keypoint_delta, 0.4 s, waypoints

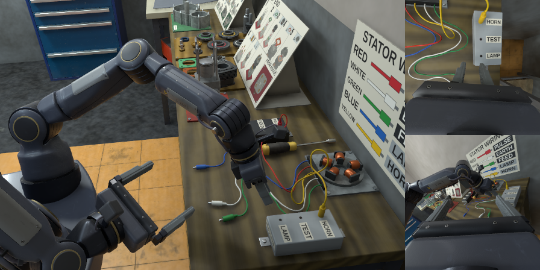R -88 487 504, 68 7 73, 65 40 -64, 110. L 126 636 634, 39 92 -11, -1 -11 -99, 32. Camera 737, -2 58 81, 100 4 0

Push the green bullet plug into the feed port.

R500500500500500500500500500 L490505507409520501391518500
